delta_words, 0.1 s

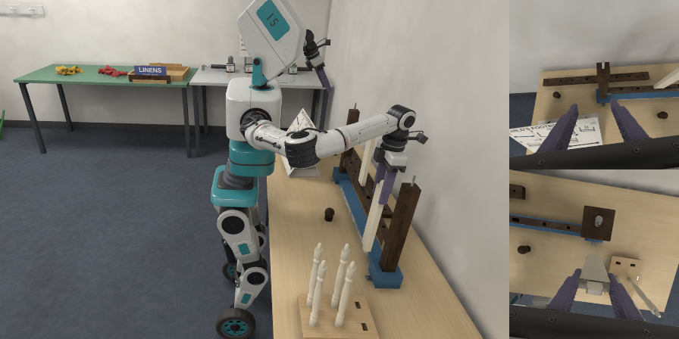R 413 576 879, -1 100 -1, -1 -1 -100, 51. L 367 438 1630, 50 86 5, 9 1 -100, 65. Base. Camera 958, 1 49 87, 100 -3 0

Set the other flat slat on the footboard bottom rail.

R right 7 up 18 away 40 tipaway 0 close 10 L right 0 B500500500
